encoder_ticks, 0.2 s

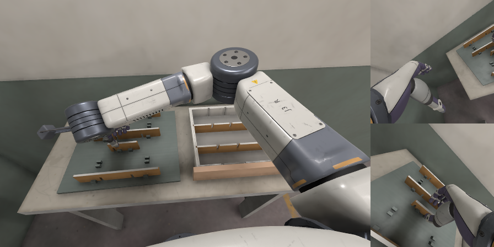R joints 92 -5 -98 96 55 -88 101, 472 158 918, 0 0 -100, 100 5 0, 32, tips 15 23 124, 22 70 125, 4 70 126, -13 71 122, -27 72 109. L joints -43 80 88 112 91 -98 12, 370 504 1149, 0 0 -100, -100 0 0, 96, tips 15 12 123, 21 -106 124, 4 -106 125, -13 -107 122, -28 -104 102. Torso joints 648. Base. Head -11 50. Camera 126 -15 1356, 64 -13 -76, -19 -98 0
3095,1995,937,3140,2672,1045,3197,32,15,23,124,22,70,125,4,70,126,-13,71,122,-27,72,109,1561,2955,3050,3320,3087,931,2180,96,15,12,123,21,-106,124,4,-106,125,-13,-107,122,-28,-104,102,648,0,0,2048,1920,2613

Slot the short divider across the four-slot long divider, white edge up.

3065,1999,947,3132,2644,1038,3181,22,15,29,124,21,66,125,4,64,126,-13,65,122,-27,67,109,1564,2964,3054,3313,3090,924,2182,96,15,12,123,21,-106,124,4,-106,125,-13,-107,122,-28,-104,102,643,0,0,2048,1922,2613
